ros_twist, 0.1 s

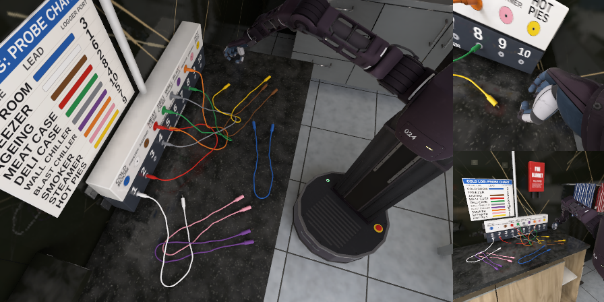R 248 -712 83, 29 12 -95, 39 -92 0, 13, tips 15 22 90, 14 57 91, 5 36 62, -8 34 55, -18 32 50. Base. Camera 802 0 903, -28 -41 -87, -79 61 -3

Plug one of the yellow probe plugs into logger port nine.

twist: {linear: {x: 0.135, y: 0.065, z: -0.019}, angular: {x: 0.00, y: 0.00, z: -0.35}}
gripper: {position: 0.013}
thumb: {thumb_x: 0.000, thumb_y: 0.000, thumb_z: 0.000}
index: {index_x: 0.000, index_y: 0.000, index_z: 0.000}
middle: {middle_x: 0.000, middle_y: 0.000, middle_z: 0.000}
ring: {ring_x: 0.000, ring_y: 0.000, ring_z: 0.000}
little: {little_x: 0.000, little_y: 0.000, little_z: 0.000}
cmd_vel: {linear: {x: 0.000, y: 0.000}, angular: {z: 0.00}}
